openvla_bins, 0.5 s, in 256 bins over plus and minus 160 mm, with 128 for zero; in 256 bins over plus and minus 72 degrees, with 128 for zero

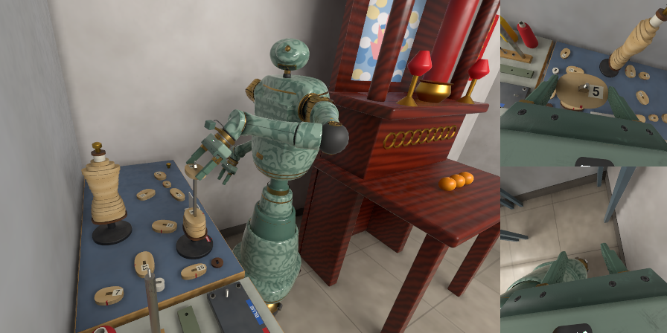R -176 87 1581, -50 86 12, -50 -40 77, 62. L -177 7 815, -70 72 -4, -48 -43 77, 91. Base. Camera 1485, 8 -91 -42

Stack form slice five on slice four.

128 128 128 128 128 128 144 120 211 167 128 128 128 202 128 128 128
